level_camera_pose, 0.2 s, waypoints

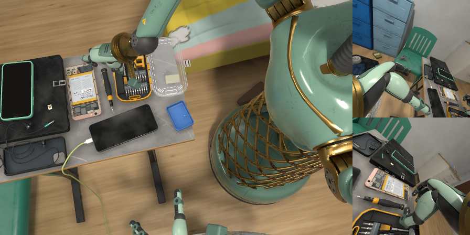R -176 790 375, -9 99 4, -97 -10 24, 21, tips 13 16 91, 14 63 91, 5 37 62. L -34 641 27, -38 45 81, 78 -32 54, 81, tips 13 10 103, 18 -89 104, 3 -89 105. Camera 853, 0 95 30, 100 0 0
R456698344491599504403490524021t500500500i500500500m500500500 L491660257462545581578468554081t500500500i500500500m500500500

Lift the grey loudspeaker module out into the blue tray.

R451699346492600502401492508021t500501499
